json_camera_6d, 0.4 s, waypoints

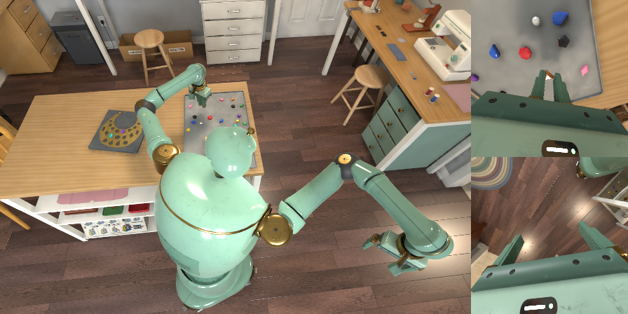R 471 314 772, -1 55 84, -83 -47 30, 110. L -178 -283 1313, 2 53 85, -84 -45 30, 17. Base. Camera 1009, 0 -54 -84
{"right": {"position": [0.471, 0.314, 0.772], "rotation": [-0.563, 0.690, -0.455, -0.827, -0.474, 0.303], "gripper": 0.110}, "left": {"position": [-0.178, -0.283, 1.313], "rotation": [-0.537, 0.722, -0.437, -0.844, -0.448, 0.296], "gripper": 0.017}, "base": [0.000, 0.000, 0.000]}

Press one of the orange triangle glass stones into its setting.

{"right": {"position": [0.471, 0.314, 0.772], "rotation": [-0.563, 0.690, -0.455, -0.827, -0.474, 0.303], "gripper": 0.110}, "left": {"position": [-0.324, -0.247, 1.289], "rotation": [-0.557, 0.707, -0.437, -0.831, -0.466, 0.305], "gripper": 0.009}, "base": [0.000, 0.000, 0.000]}
